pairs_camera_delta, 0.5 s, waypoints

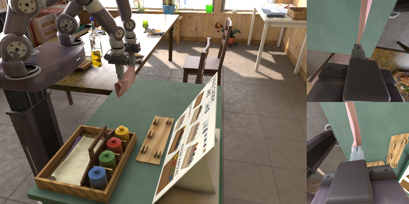R -168 -133 1190, 2 85 52, 96 12 -24, 2. L -121 -221 1338, 3 86 52, -97 -11 23, 2. Base. Camera 1538, -2 -85 -52

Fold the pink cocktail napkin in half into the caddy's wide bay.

R: position x=-1 y=+2 z=-4 grip=-2 | L: position x=-2 y=+3 z=-4 grip=-2
